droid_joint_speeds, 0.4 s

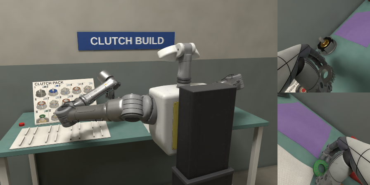R joints 65 76 -79 136 40 -75 95, 577 -267 21, 1 0 -100, 98 -17 1, 43, tips 13 17 134, 26 76 135, 7 78 135, -11 44 63. L joints 54 56 -36 122 58 -85 44, 644 196 123, 4 0 -100, -93 37 -3, 48, tips 13 -18 134, 26 -82 135, 7 -83 135, -11 -47 60. Torso joints 646. Base. Camera -757 542 564, 90 -36 -25, -37 -93 0

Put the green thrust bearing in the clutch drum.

[0.02, 0.02, 0.02, 0.01, 0.04, -0.01, -0.01, 0.72, 0.000, 0.000, 0.000, 0.000, 0.000, 0.000, 0.000, 0.000, 0.000, 0.000, 0.003, -0.007, 0.00, 0.00, 0.00, 0.00, 0.00, 0.00, 0.00, 0.68, 0.000, 0.000, 0.000, 0.000, 0.000, 0.000, 0.000, 0.000, 0.000, 0.000, 0.000, 0.000, 0.000, 0.000, 0.000, 0.000]
